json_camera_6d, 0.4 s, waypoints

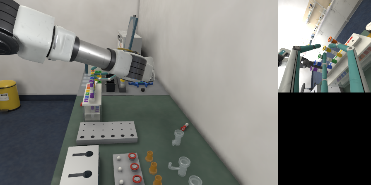R -241 -104 974, -98 19 -11, 12 89 44, 33, tips 0 -23 200, 20 12 200, -20 11 199. Base. Camera 541, 8 -91 -40
{"arm": {"position": [-0.241, -0.104, 0.974], "rotation": [-0.180, -0.417, 0.891, 0.119, 0.890, 0.441], "gripper": 0.033, "thumb": [0.000, -0.023, 0.200], "index": [0.020, 0.012, 0.200], "middle": [-0.020, 0.011, 0.199]}, "base": [0.000, 0.000, 0.000]}

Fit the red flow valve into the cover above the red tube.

{"arm": {"position": [-0.213, -0.132, 0.970], "rotation": [-0.166, -0.423, 0.890, 0.170, 0.877, 0.449], "gripper": 0.025, "thumb": [0.000, -0.017, 0.200], "index": [0.014, 0.008, 0.200], "middle": [-0.015, 0.009, 0.199]}, "base": [0.000, 0.000, 0.000]}
